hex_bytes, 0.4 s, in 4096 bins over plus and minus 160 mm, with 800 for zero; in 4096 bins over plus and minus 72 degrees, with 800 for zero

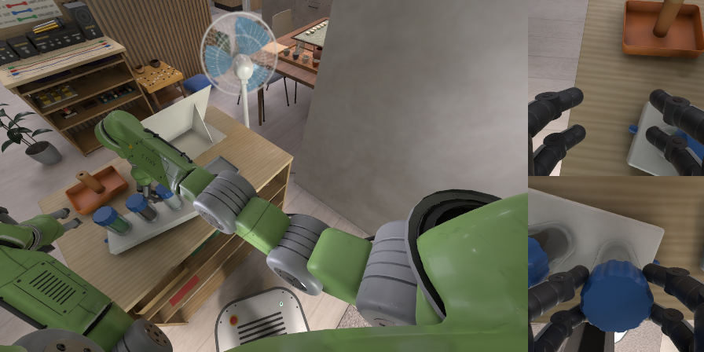R -330 563 352, 0 100 -1, 67 0 74, 44, tips 19 -30 146, 18 30 147, -18 31 146, -18 -30 147. L -565 520 194, -48 78 40, 64 -1 77, 55, tips 18 35 147, 18 -36 146, -18 -35 147, -18 36 147. Base. Camera 713, 0 81 59, 100 0 0

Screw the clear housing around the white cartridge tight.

8047FD7FE805803831D1180097D74980060A6C680060F6CC8009F86C48008008008008008008FC800800800800800800800800800800800800800800800
